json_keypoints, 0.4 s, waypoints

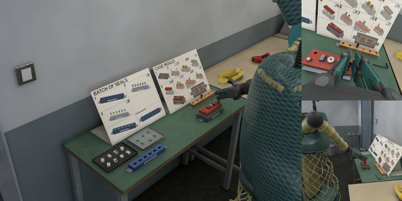R 692 -186 119, 79 29 -54, 35 -94 0, 11. Base. Camera -655 904 1058, 78 -37 -50, -43 -90 0
{"arm": {"points": [597.4, -221.3, 184.4, 686.5, -171.4, 119.4, 697.5, -200.9, 119.4]}, "base": [0.0, 0.0, 0.000]}

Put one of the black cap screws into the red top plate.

{"arm": {"points": [596.3, -221.6, 173.1, 687.2, -177.1, 107.9, 694.2, -195.9, 107.9]}}
